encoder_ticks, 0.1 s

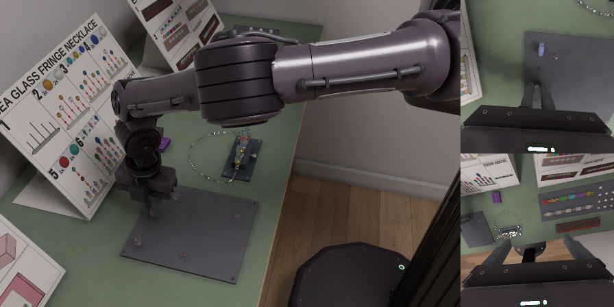R joints 135 22 -129 85 -75 43 144, 540 -165 361, 0 0 -100, 0 -100 0, 110. L joints 90 34 -126 71 -56 11 45, 555 280 24, 0 0 -100, -100 -9 0, 14. Torso joints 778. Camera 206 757 724, 25 -68 -68, -94 -35 1
3589,2296,576,3017,1191,2533,3689,110,3075,2436,615,2852,1412,2177,2561,14,778

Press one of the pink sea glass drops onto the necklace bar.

3589,2296,576,3018,1191,2533,3689,110,3076,2436,615,2852,1412,2176,2561,0,778
